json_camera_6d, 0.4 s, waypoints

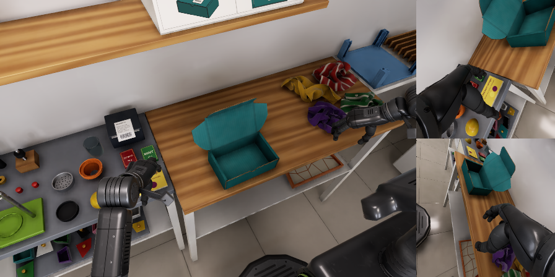R 460 0 864, -1 59 81, -96 -24 16, 62, tips 15 8 124, 24 85 125, 6 85 125, -9 40 65, -21 39 60. L -172 138 788, -7 53 84, -20 82 -54, 96, tips 15 8 124, 24 -102 125, 6 -102 125, -10 -41 66, -21 -39 59. Base. Camera 833, 1 -59 -81
{"right": {"position": [0.460, 0.000, 0.864], "rotation": [-0.289, 0.772, -0.566, -0.957, -0.241, 0.160], "gripper": 0.062, "thumb": [0.015, 0.008, 0.124], "index": [0.024, 0.085, 0.125], "middle": [0.006, 0.085, 0.125], "ring": [-0.009, 0.040, 0.065], "little": [-0.021, 0.039, 0.060]}, "left": {"position": [-0.172, 0.138, 0.788], "rotation": [0.978, 0.205, -0.045, -0.197, 0.820, -0.538], "gripper": 0.096, "thumb": [0.015, 0.008, 0.124], "index": [0.024, -0.102, 0.125], "middle": [0.006, -0.102, 0.125], "ring": [-0.010, -0.041, 0.066], "little": [-0.021, -0.039, 0.059]}, "base": [0.000, 0.000, 0.000]}

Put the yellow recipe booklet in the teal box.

{"right": {"position": [0.460, 0.000, 0.864], "rotation": [-0.287, 0.772, -0.567, -0.958, -0.240, 0.159], "gripper": 0.062, "thumb": [0.015, 0.008, 0.124], "index": [0.024, 0.086, 0.125], "middle": [0.006, 0.085, 0.125], "ring": [-0.010, 0.040, 0.066], "little": [-0.021, 0.039, 0.059]}, "left": {"position": [-0.188, 0.101, 0.803], "rotation": [0.966, -0.194, 0.173, 0.258, 0.794, -0.550], "gripper": 0.095, "thumb": [0.015, 0.008, 0.124], "index": [0.024, -0.102, 0.125], "middle": [0.006, -0.102, 0.125], "ring": [-0.010, -0.041, 0.066], "little": [-0.021, -0.039, 0.059]}, "base": [0.000, 0.000, 0.000]}
